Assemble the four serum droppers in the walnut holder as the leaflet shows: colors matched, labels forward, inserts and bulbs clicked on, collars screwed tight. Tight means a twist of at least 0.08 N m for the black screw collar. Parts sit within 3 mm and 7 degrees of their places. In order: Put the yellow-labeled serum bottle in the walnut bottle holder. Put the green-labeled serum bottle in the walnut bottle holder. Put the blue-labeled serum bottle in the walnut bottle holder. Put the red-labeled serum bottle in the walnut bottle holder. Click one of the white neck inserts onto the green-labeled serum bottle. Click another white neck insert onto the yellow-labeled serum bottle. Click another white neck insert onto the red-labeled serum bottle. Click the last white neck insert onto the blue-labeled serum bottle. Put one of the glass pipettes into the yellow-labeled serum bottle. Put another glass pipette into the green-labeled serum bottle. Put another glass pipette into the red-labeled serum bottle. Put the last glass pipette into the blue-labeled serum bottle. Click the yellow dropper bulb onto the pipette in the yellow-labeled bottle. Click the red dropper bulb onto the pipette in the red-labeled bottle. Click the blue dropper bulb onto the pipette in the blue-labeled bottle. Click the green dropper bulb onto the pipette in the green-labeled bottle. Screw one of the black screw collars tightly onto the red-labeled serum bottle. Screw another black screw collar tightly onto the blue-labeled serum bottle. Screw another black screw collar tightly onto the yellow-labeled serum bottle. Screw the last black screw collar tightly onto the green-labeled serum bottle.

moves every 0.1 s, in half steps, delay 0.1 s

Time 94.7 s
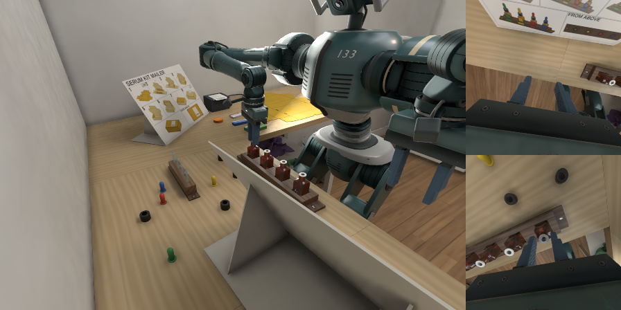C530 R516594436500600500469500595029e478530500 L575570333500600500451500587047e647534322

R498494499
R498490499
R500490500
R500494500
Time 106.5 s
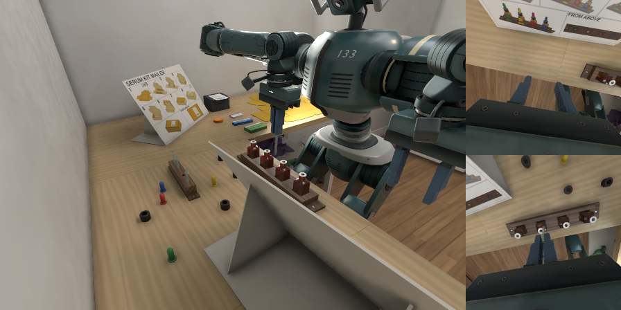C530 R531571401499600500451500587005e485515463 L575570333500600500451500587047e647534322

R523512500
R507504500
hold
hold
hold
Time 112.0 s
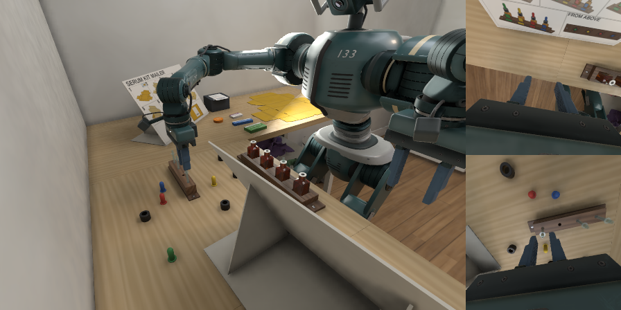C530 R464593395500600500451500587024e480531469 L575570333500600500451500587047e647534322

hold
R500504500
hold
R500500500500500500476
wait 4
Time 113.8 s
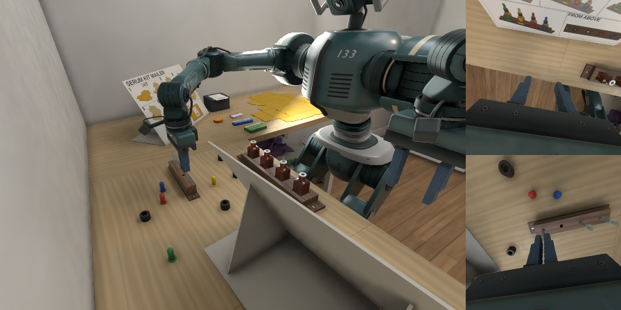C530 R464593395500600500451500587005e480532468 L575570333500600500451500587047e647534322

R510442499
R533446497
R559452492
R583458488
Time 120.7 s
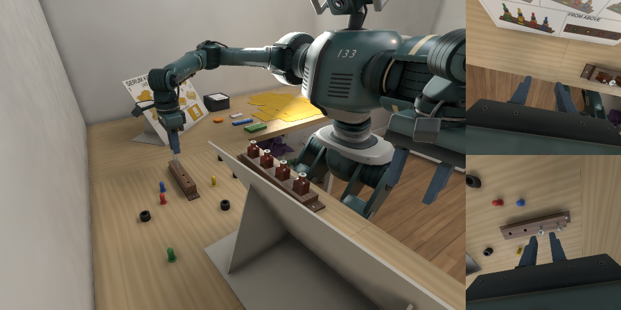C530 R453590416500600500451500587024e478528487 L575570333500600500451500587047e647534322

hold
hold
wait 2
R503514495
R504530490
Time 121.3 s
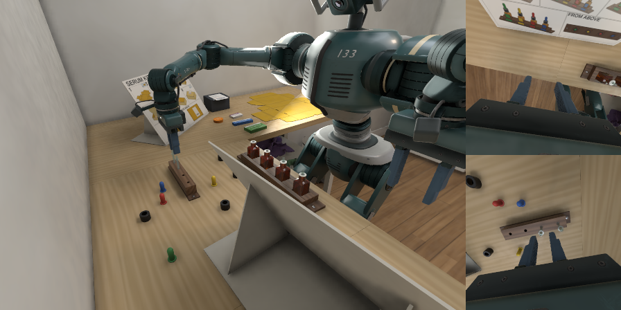C530 R453590416500600500451500587024e478528487 L575570333500600500451500587047e647534322

R501532494
R499524497
R500512500
hold
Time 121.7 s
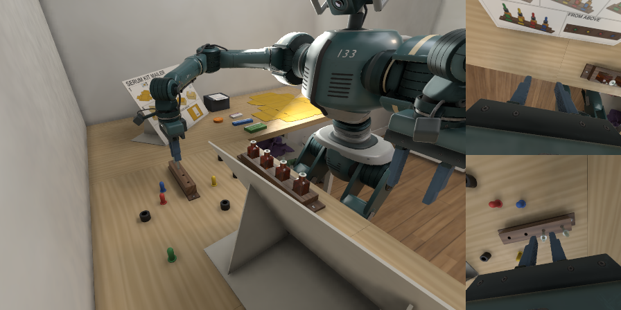C530 R453596415500600500451500587024e478531485 L575570333500600500451500587047e647534322

hold
R500500500500500500476
hold
hold
hold
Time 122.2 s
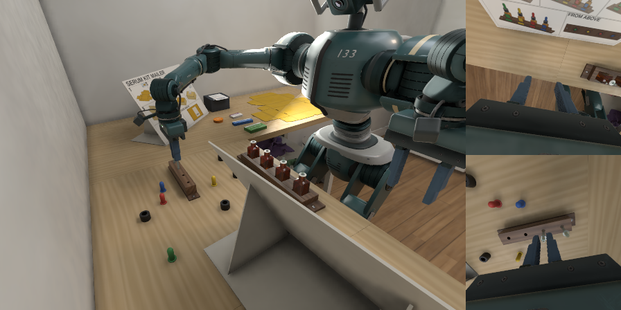C530 R453596415500600500451500587009e478531485 L575570333500600500451500587047e647534322

hold
hold
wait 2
R500478500
R502454501
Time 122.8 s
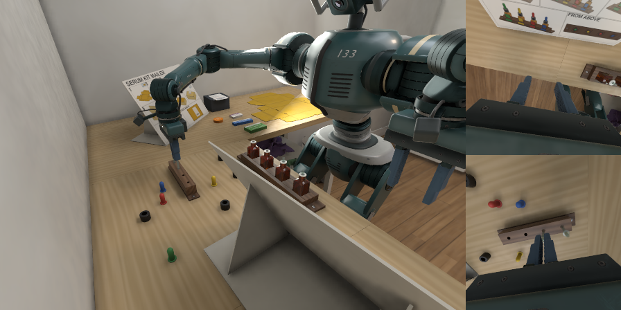C530 R453596415500600500451500587005e478531485 L575570333500600500451500587047e647534322

R504438500
R510438499
R535444500
R563450504e505464519
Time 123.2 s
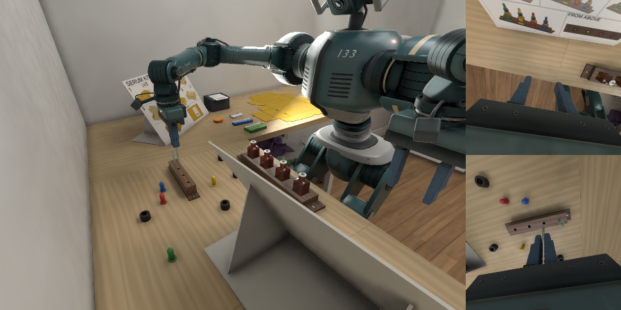C530 R454585415500600500451500587005e478526486 L575570333500600500451500587047e647534322

R587456504
R600462505
R606470507
R610474504
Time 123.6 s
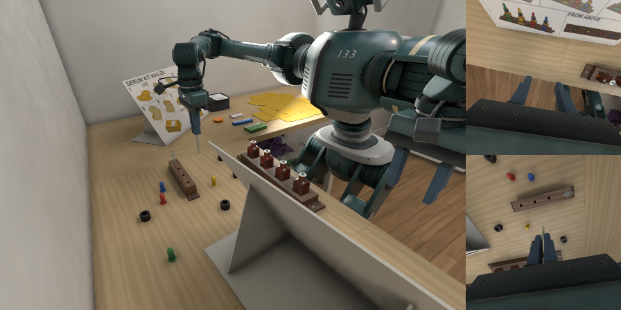C530 R471575416499600500451499587005e479520491 L575570333500600500451500587047e647534322

R610480504
R610484504
R610490504e505478484
R613494504e506476475
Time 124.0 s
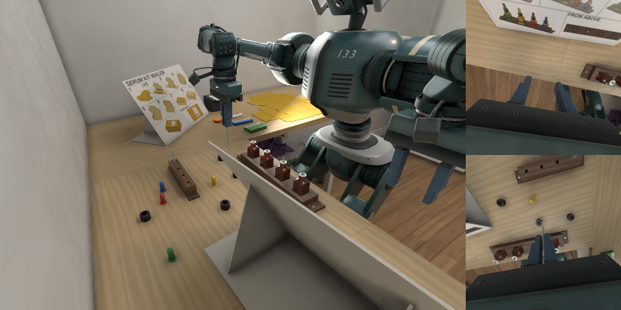C530 R498570418499600500451499587005e480516491 L575570333500600500451500587047e647534321

R610504504e507482466
R604512503e505488461
R581518503e504494463
R555520503498500499500e502500473
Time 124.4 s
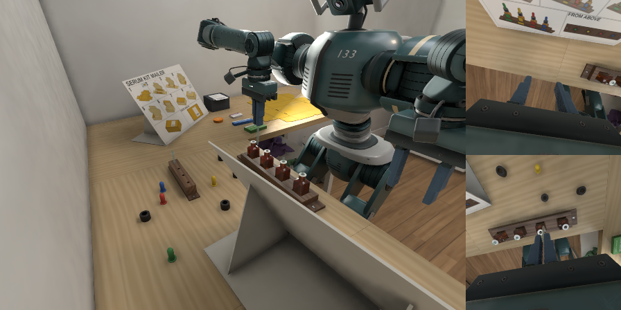C530 R520571419499600501451499587005e481511484 L575570333500600500451500587047e647534322

R528514501e501502487
hold
hold
R500500500
R500500500
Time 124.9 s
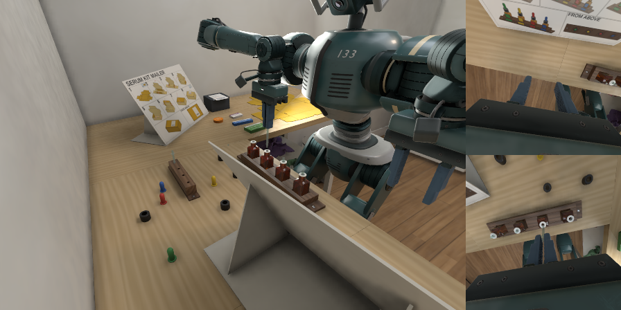C530 R526574419500600500451500587005e482511480 L575570333500600500451500587047e647534322

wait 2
R501514498
R501530498
R501540498
R500544500
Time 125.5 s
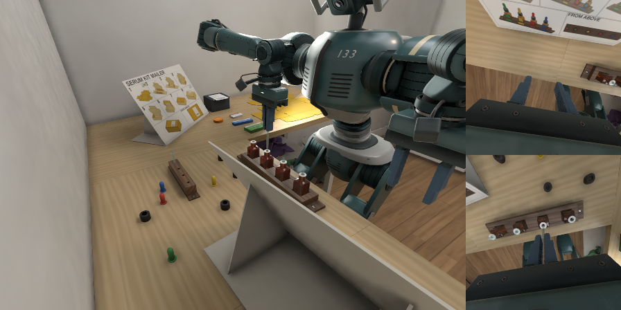C530 R526577419500600500451500587005e481513479 L575570333500600500451500587047e647534322

R500546500
R500546500
R500544500
R500538500
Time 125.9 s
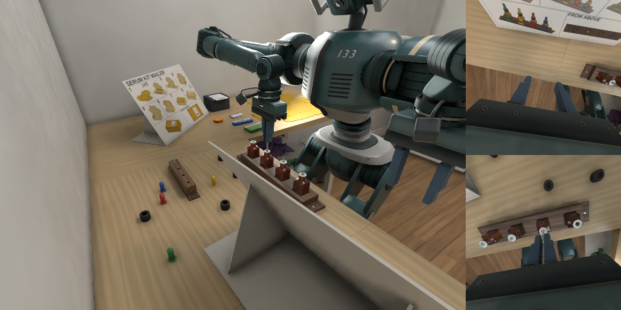C530 R526587419500600500451500587005e480518478 L575570333500600500451500587047e647534322

R500528500
R500518500
R500508500
R500502500
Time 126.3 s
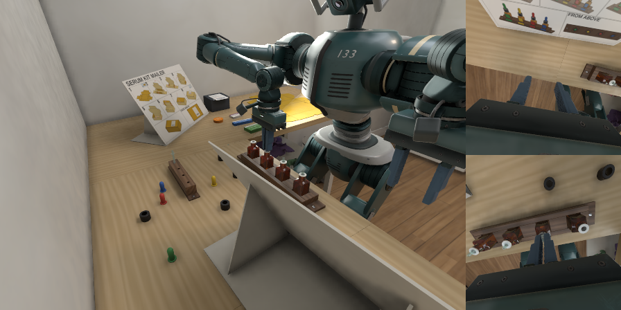C530 R526593419500600500451500587005e480522477 L575570333500600500451500587047e647534322

hold
hold
R500502500500500500513
hold
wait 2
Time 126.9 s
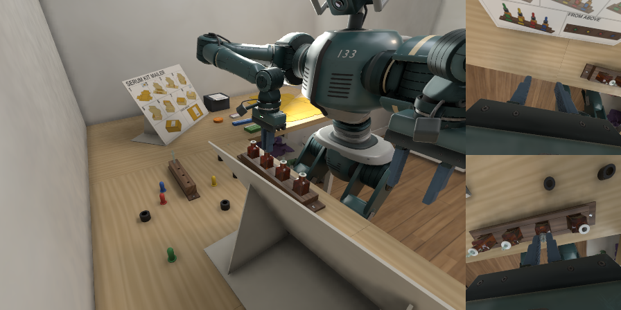C530 R526593419500600500451500587017e480522477 L575570333500600500451500587047e647534322

hold
hold
R500480500500500500506e503482502
R497462501
R480458502
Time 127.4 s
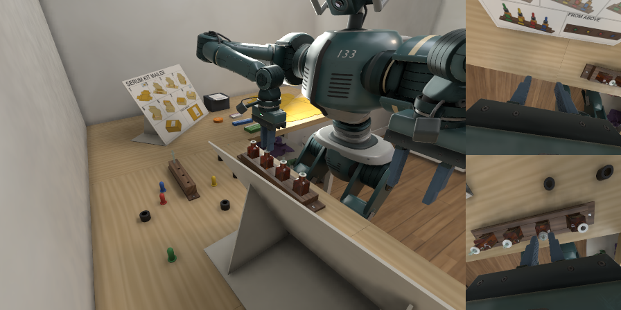C530 R526591419500600500451500587024e480521477 L575570333500600500451500587047e647534322

R457464504
R429470508
R407476511
R395484510
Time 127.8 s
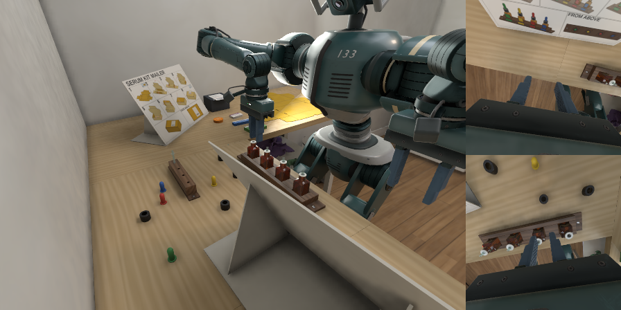C530 R514583420500600500451500587024e480518485 L575570333500600500451500587047e647534322

R392492511
R392498511502500501500e500506538
R392502511e501504529
R392504511
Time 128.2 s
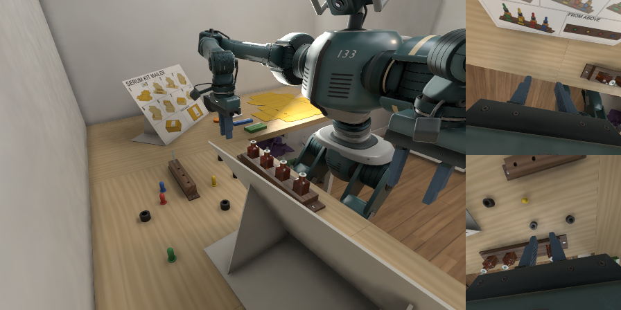C530 R491582422500600500451500587024e479520496 L575570333500600500451500587047e647534322

R392508511
R394512512
R395516510
R398524510
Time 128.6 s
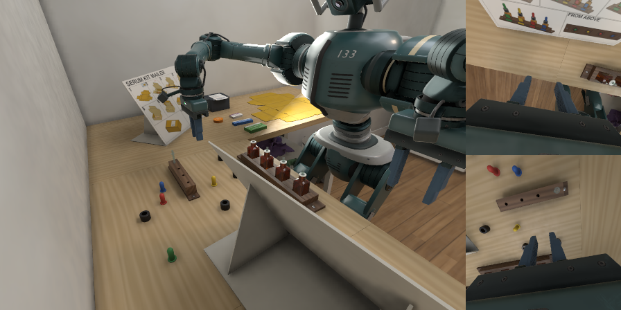C530 R468584424500600500451500587024e479523499 L575570333500600500451500587047e647534322

R403528508
R426528506
R451524503
R476514501
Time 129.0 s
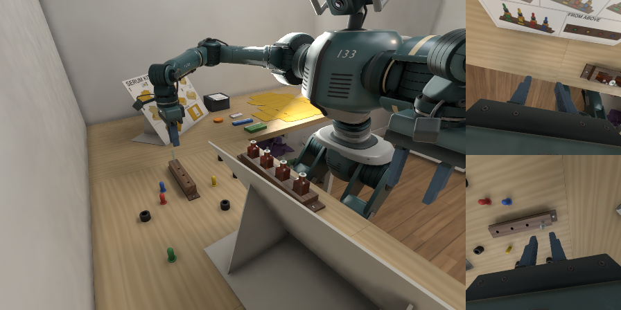C530 R449589426500600500451500587024e478527496 L575570333500600500451500587047e647534322

hold
R500500500500500500500
R501500498
hold
hold
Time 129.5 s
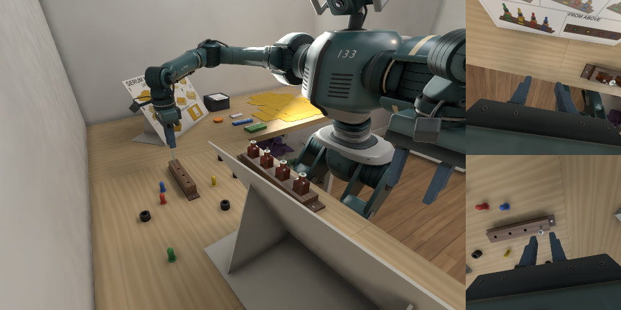C530 R447590426500600500451500587024e478528495 L575570333500600500451500587047e647534322

R500500500
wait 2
R500514496
R501528491
R500530493
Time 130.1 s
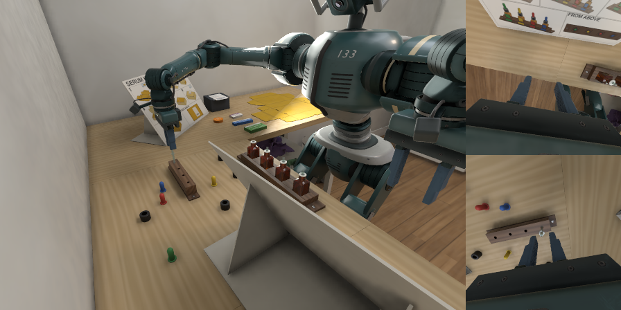C530 R447592425500600500451500587024e478529494 L575570333500600500451500587047e647534322

R499522497
R500512500
R500504500
hold
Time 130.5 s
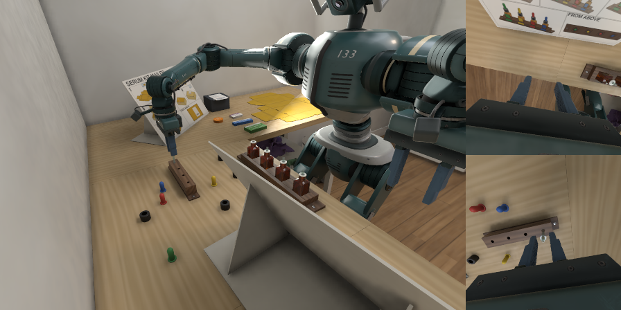C530 R447596424500600500451500587024e477531493 L575570333500600500451500587047e647534322

R500500500500500500476
hold
hold
hold
hold
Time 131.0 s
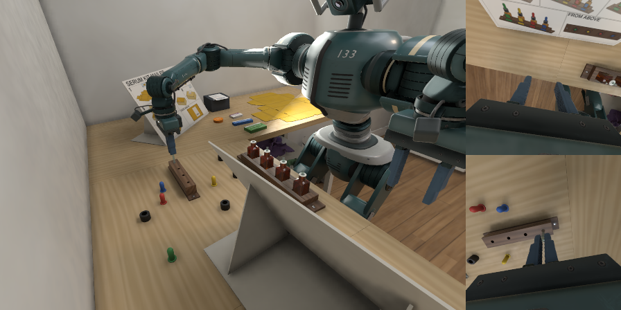C530 R447596424500600500451500587006e477531493 L575570333500600500451500587047e647534322

hold
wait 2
R500478500e502480501
R500454500e502474501
R503442499e503470502
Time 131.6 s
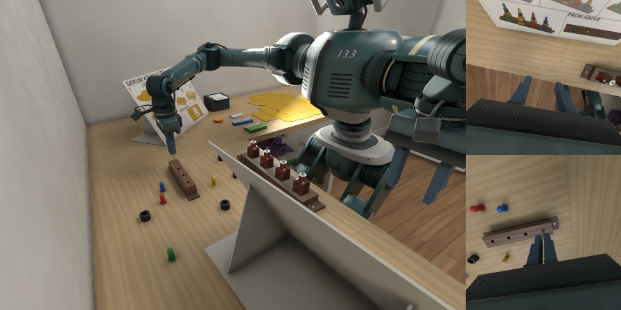C530 R447595424500600500451500587005e478529493 L575570333500600500451500587047e647534322

R511442502e503476507
R532442506e505474519
R558448510e507470530
R581456513e508472536
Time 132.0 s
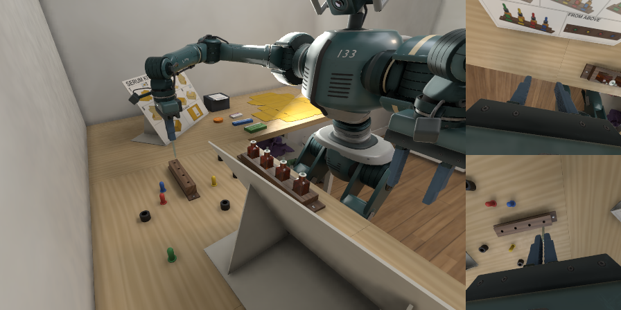C530 R450582425500600500451500587005e478524495 L575570332500600500451500587047e647534322

R594464516
R600470517
R604476517
R605480516
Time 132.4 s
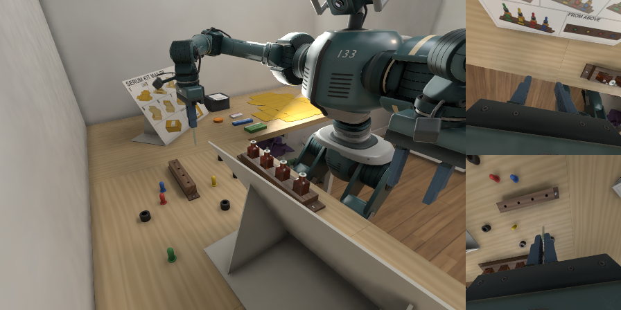C530 R470574428499600500451500587005e480518503 L575570333500600500451500587047e647534322

R605484516
R607488517e506482513
R606494518e506480506
R604504517e503484495
